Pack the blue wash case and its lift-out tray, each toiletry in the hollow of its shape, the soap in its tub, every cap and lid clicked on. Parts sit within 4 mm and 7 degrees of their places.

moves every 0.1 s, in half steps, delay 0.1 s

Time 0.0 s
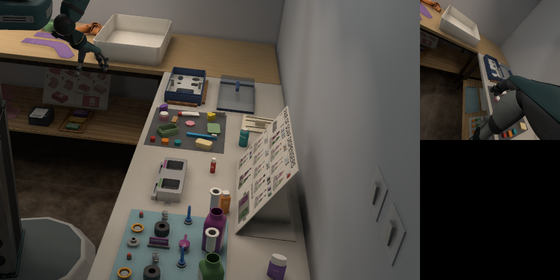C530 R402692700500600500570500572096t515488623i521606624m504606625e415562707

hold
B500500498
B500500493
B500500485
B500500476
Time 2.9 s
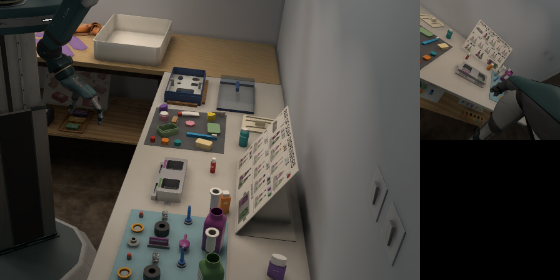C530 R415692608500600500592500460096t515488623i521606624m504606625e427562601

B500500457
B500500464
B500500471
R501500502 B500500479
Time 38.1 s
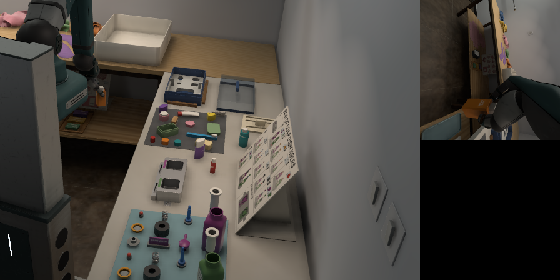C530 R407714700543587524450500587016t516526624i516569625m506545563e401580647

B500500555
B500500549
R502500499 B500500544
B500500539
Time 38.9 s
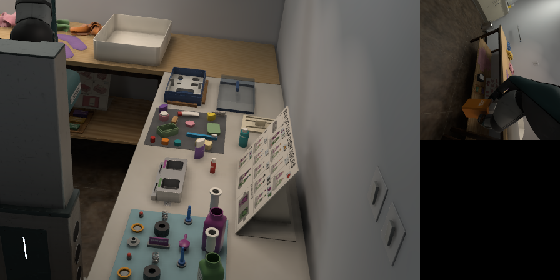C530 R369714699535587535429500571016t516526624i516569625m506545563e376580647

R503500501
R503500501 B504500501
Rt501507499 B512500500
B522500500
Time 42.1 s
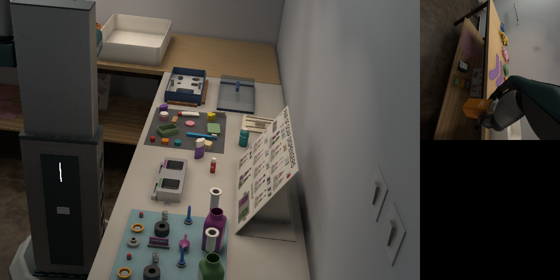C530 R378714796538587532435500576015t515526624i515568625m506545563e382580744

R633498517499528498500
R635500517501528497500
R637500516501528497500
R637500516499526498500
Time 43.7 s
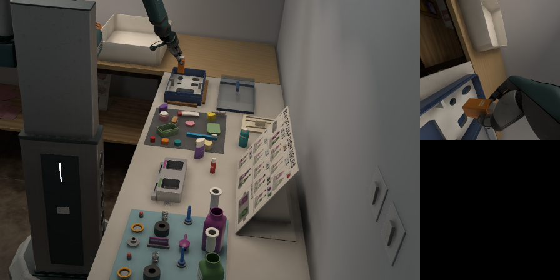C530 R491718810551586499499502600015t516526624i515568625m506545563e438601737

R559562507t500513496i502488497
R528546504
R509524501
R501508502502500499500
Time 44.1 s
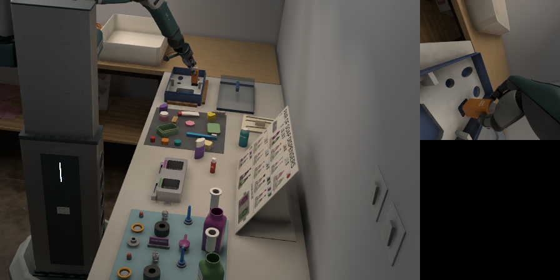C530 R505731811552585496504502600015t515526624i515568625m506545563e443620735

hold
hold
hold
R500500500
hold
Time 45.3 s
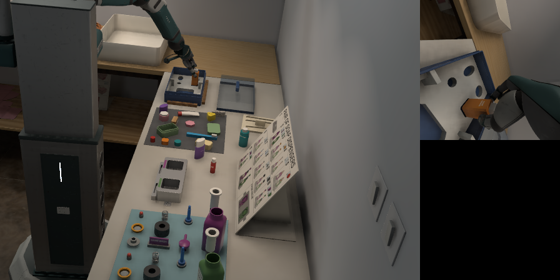C530 R506733811551586496505502600015t515526624i515568625m506545563e443623735

R500508500500500500500
R500508500
R500508500
R500510500
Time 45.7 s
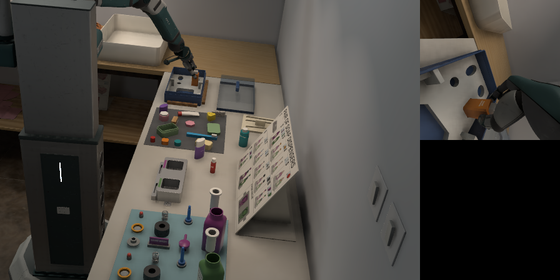C530 R506735811551586496505502600015t515526624i515568625m506545563e443625735

R500510500
R500506500
R500502500
hold
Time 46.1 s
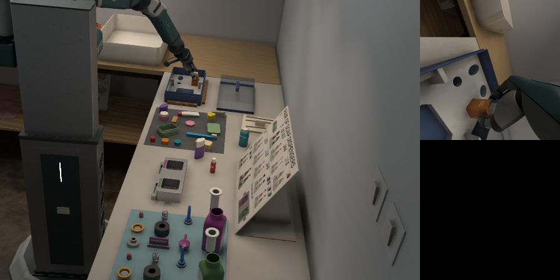C530 R506737811551586496505502600015t515526624i515568625m506545563e443627735

hold
R500500500t501510498i501491498
Rt500503500i500497500
Rt500499500i500501500
Rt500497500i500503500
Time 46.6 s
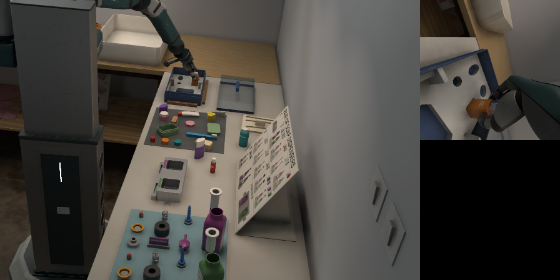C530 R506737811551586496505502600017t515525624i515569625m506545563e443627735

Rt500495500i500505500
Rt500494500i500506500m500499505
Ri500504500m500498507
Rm500498508
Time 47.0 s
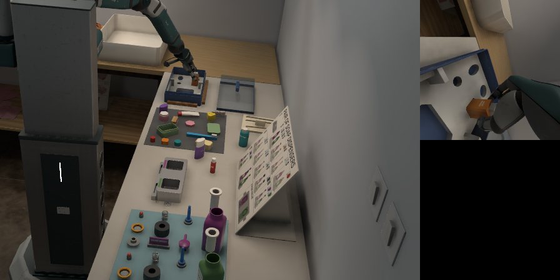C530 R506737811551586496505502600024t515520624i515574625m506544565e443627735

Rm500500506
Rm500501504
Rm500501503
hold
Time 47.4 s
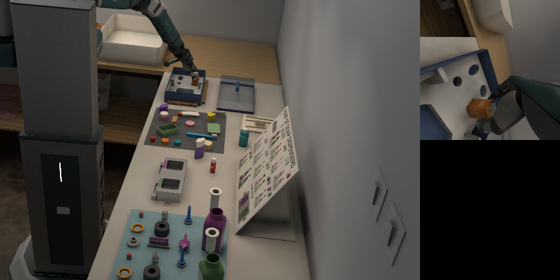C530 R506737811551586496505502600026t515518624i515575625m506544573e443627735

hold
R500484500
R499466498
R501440491501502502500
R502424479502508506500t500495500i500506500
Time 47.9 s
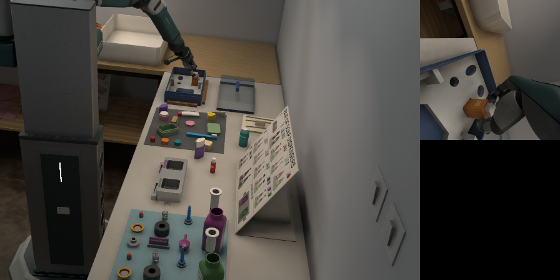C530 R506734811551586496505502600026t515518624i515575625m506544574e443623735

R501434443505518511500
R501460408507528517500
R501482382508536520500
R502494370512542524500
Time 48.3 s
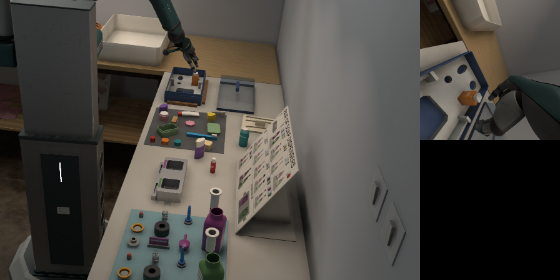C530 R505721800545589494517499599033t515514624i515581625m506544574e445604732

R504498365512546524500
R504498363513546521500
R504500363513548521500
R503500361513548521500
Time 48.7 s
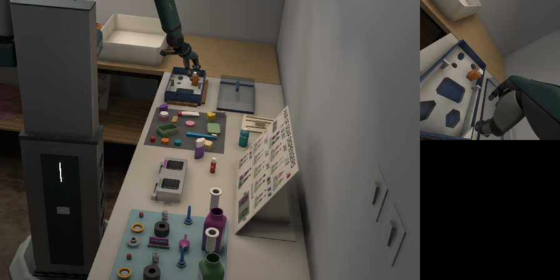C530 R504720772527596491547495588034t515514624i515581625m506544574e451592723

R505500360513550521500
R505504360514552519500
R502518359516554518500
R501536361515554516500
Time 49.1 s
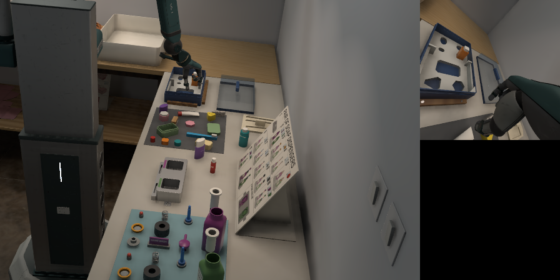C530 R504720744510599495577496564034t515514624i515581625m506544574e457585710

R503562375515550514500
R503580394512542511500
R501580429506528506500
R501568462503514503500
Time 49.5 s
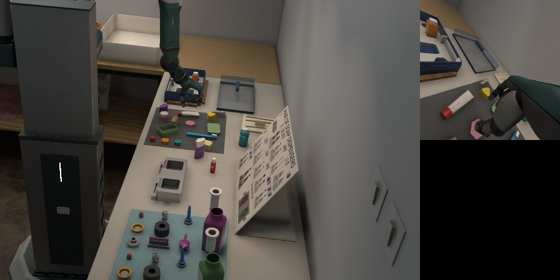C530 R503732719499600505595499532034t515513624i515581625m506544574e467593699

R501544483
R501524491500502500500
hold
hold
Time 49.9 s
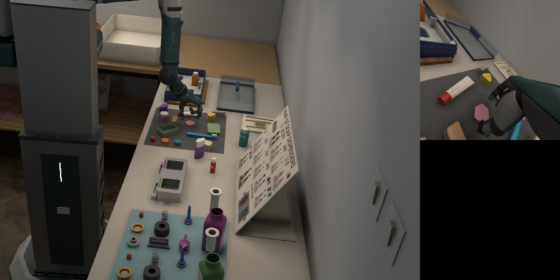C530 R503743714498600507597501526034t515513624i515581625m506544574e470603697

hold
R500500500
hold
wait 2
R500510500
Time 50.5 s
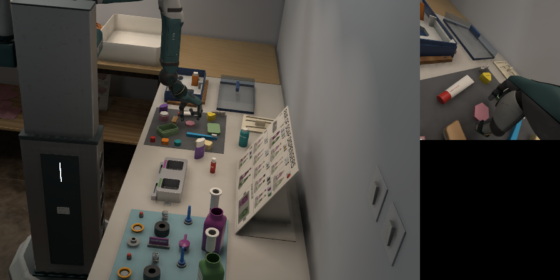C530 R503743714498600507597500526034t515513624i515581625m506544574e470603696

R502518499501500497500t500506500i500495500
R502526499
R500526500t500506500i500495500
R500516500t500504500i500496500
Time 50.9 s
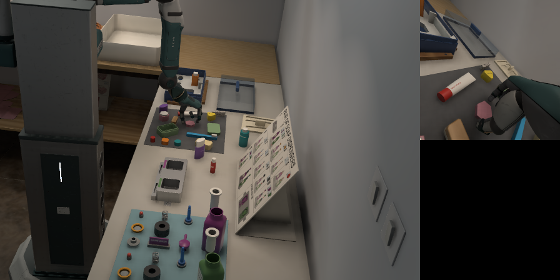C530 R504747714499600507597499526027t515518624i515577625m506544574e471607697

R500506500t500504500i500496500
Ri500496500
Rt500504500i500496500
Rt500504500i500496500
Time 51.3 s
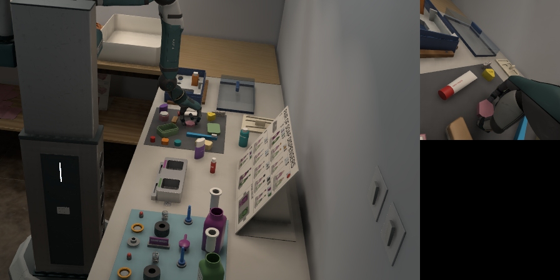C530 R504748714499600507597499526023t515521625i515572625m506544574e471609697

Rt500505500i500499500
Rt500504499i500498500
Rt501508498i501494499m500500497
R500502500500500500500t501509498i501491498
Rm500500497
R500500500t501509498i501491498m500500497
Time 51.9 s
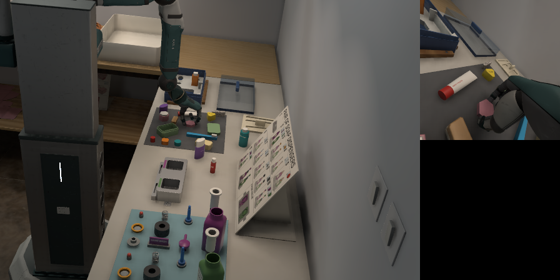C530 R504749714499600507597499526020t515523624i515571625m506544572e471609697

Rm500500497
R500500500498498501500m500500497
R501502502493490498500
R499502503486476494500m500500497
R497502505474460489500
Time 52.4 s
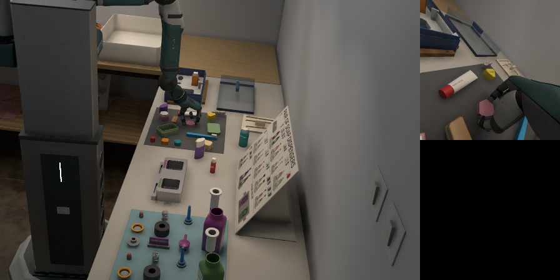C530 R504749714499600505596500529020t515523624i515571625m506544568e471609697

R495504506468448485500
R493504504466444479500t497508499m500500497
R492506502467444475500
R492508502468446470500
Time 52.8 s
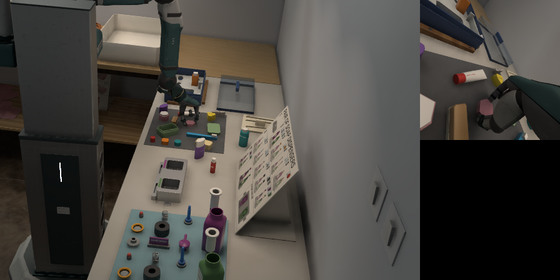C530 R503748714512598485581499559019t518524624i515572625m506544565e470608699

R492508502472454471500m500501499
R494506502480468477500
hold
R500504500505506503500
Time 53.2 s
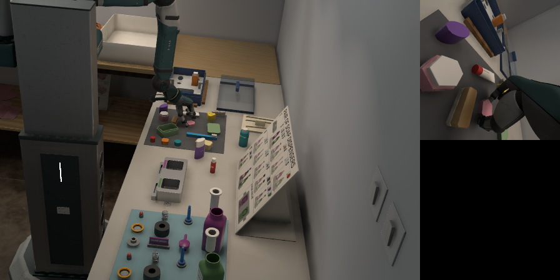C530 R503749714537589474558500582020t515523624i515571625m506545563e469612702

R502502499517524514500
R504500499524536524500
R505494496525540526500t503508499
R505486496522536523500
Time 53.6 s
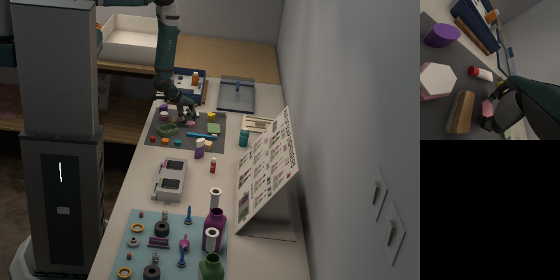C530 R503749714526594478568498573020t512523624i516571625m506545563e469610701

R503470497513524515500
R502450499506512506500
R500448500
R500464500
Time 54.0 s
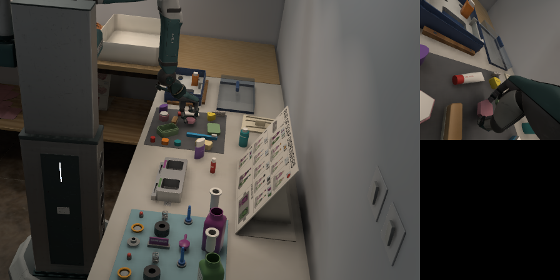C530 R503743714512598485581499559020t514523624i516571625m506545563e469603699

R500482500
hold
R500498500
hold
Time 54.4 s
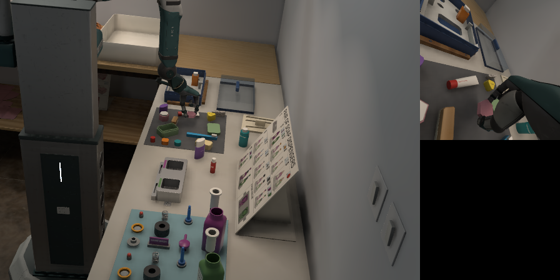C530 R503737714512598485581499559020t514523624i516571625m506545563e468598699

hold
R489484504499498503500t502514497i501487497
R471470507499496503500t503518496i502483496
R434470518500490500500
R404482528501484502500t502518496i502482496
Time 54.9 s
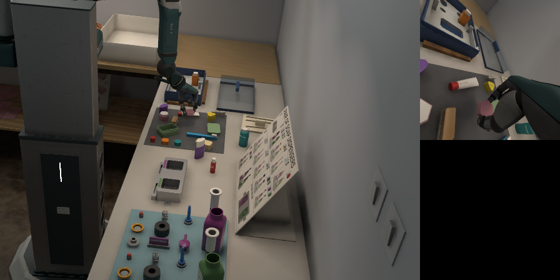C530 R500734715511598485580500560020t515523624i515571625m506545563e467594699

R394502531499482503500
R402520528499482503500t501518495
R431532519499486503500
R462534512
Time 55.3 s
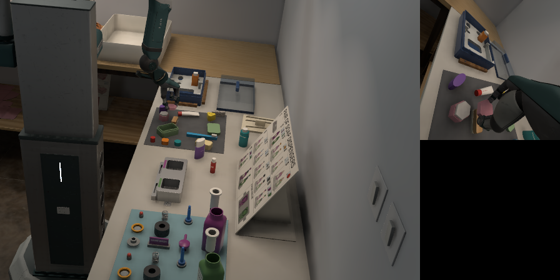C530 R480734720512598486572501569020t515523624i515570625m506545563e462593708

R483524507501498502500
hold
hold
R498500501
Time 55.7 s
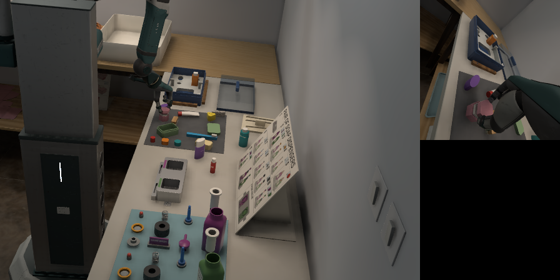C530 R475739722511598486570502572019t515523624i515570625m506545563e461598712

hold
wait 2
R500502500501498497500
R498508501503498495500
R496510501503498495500
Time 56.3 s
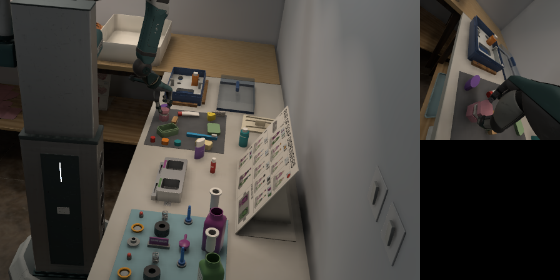C530 R475739722513598487569501572019t515523624i515570625m506545563e461599712

R498510501
R501510502
R500510500
R500510500
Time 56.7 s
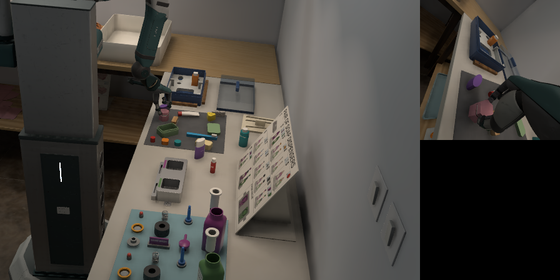C530 R475741722514598488569499572019t515523624i515570625m506545563e462602713

R500508500
R500508500
R500512500
R500514500
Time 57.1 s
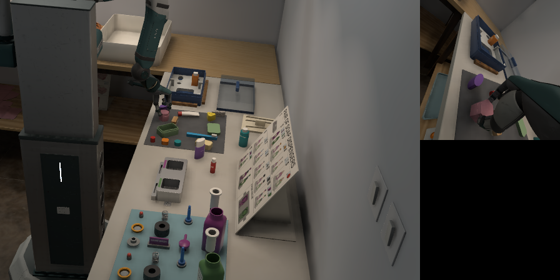C530 R475743722515598488569499572019t515523624i515570625m506545563e462603713

R500516500
R500518500
R500500500
hold
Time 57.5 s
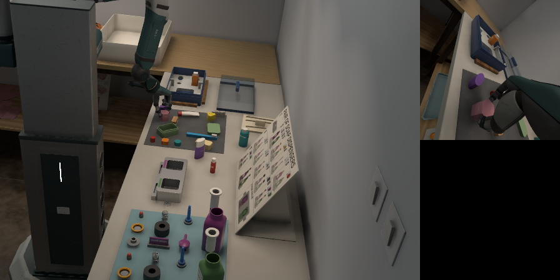C530 R475743722515598488569498572019t514523624i514570625m506545563e462605713

hold
hold
hold
hold
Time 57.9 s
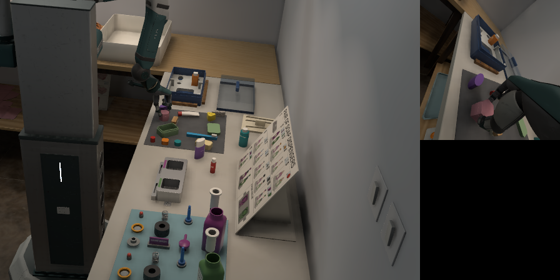C530 R475743722514598488569499572020t515523624i515570625m506545563e462604713

R500502500501504504500t502517496i503484496
R501502497505514509500t501515497i502486497
R503502497515530516500t502513497i502488497
R503502495525546520500t501512498i501489498
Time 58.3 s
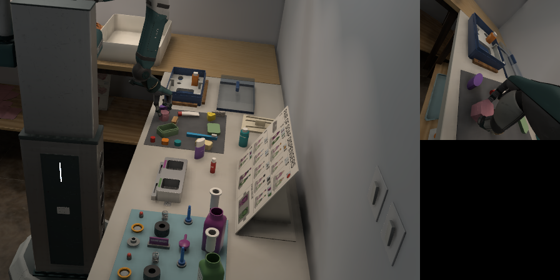C530 R475743722509599490574500567020t514523624i515570625m506545563e462603712

R504502492531556520500t502511498
R504502492535558518500i501490498
R501504491538558515500t503510498
R499504490541556512500i501490498
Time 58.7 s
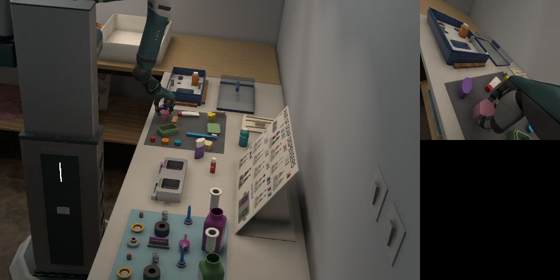C530 R475743722496599513594499534020t514523624i515571625m506545563e464604710

R499504490538548507500
R500504492530536503500t502509498i501491498
hold
R499502498498498501500
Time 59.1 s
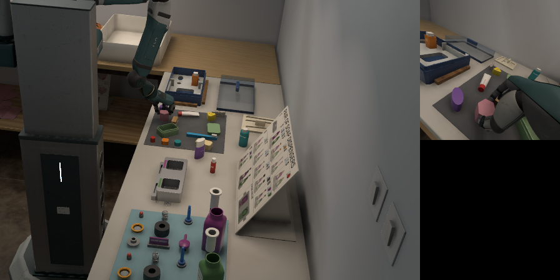C530 R475743722499593538600499503020t515523624i515571625m506545563e466610708

R501500504480478498500t500509499
R500494506470464497500
R499476504476470497500
R501458504487484498500
